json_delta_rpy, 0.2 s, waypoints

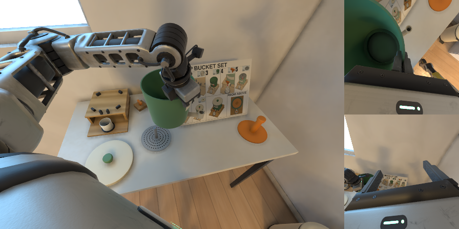R 390 -180 684, 81 58 -7, 55 -72 43, 110. L 413 135 280, 33 -8 -94, -47 -88 -9, 4. Base. Head 26 49. Camera 111 34 580, 59 29 -75, 44 -90 0

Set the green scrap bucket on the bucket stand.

{"right": {"position": {"x": -0.1, "y": 0.3, "z": 0.2}, "rotation": {"roll": 0.0, "pitch": 0.0, "yaw": -0.1}}, "left": {"position": {"x": -12.7, "y": 49.2, "z": 16.1}, "rotation": {"roll": 0.7, "pitch": -0.2, "yaw": -7.5}, "grip": 0.00}, "base": {"forward": -0.7, "left": 0.3, "turn_left": 0.0}, "head": {"pan": -0.1, "tilt": 0.0}}
